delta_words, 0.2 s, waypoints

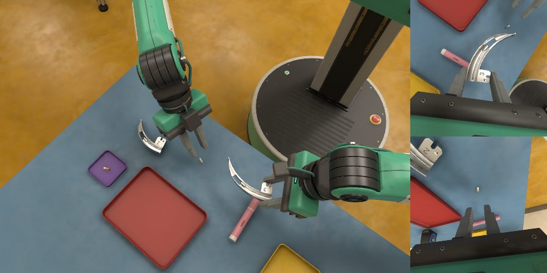R -15 741 332, 31 86 -40, 78 1 63, 21. L 131 721 223, -49 86 12, 22 -1 97, 42. Camera 1610, 0 90 44, 100 0 0

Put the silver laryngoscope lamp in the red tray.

R right 7 down 13 near 7 cw 5 L right 0 close 10
